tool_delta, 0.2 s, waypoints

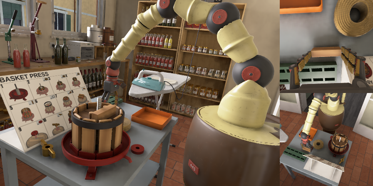R -132 424 1017, 0 100 0, -45 0 -89, 109. Base. Camera 460, 3 29 96, 99 -11 0

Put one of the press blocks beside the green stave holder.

R501500500499500500515 B500500500
